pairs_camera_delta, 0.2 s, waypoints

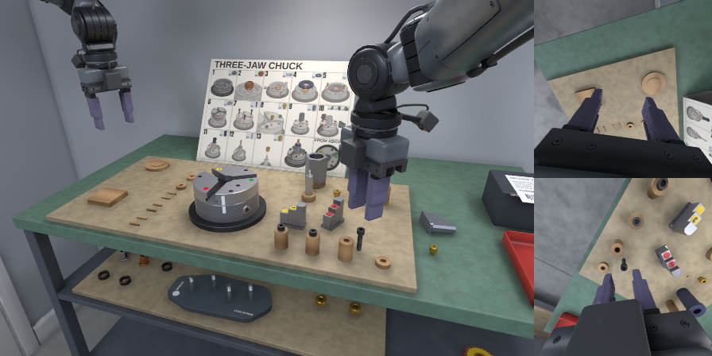R 157 44 553, 2 90 43, -45 -38 81, 30. L -363 -137 823, 2 90 43, 69 -33 65, 62. Base. Camera 382, -2 -90 -43

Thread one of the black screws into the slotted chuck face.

R: position x=+0 y=+13 z=+8 | L: position x=+0 y=+0 z=+0 rotation rx=+0.0 ry=+0.0 rz=+0.1 | base forward=+0 left=+0 turn_left=+0.0
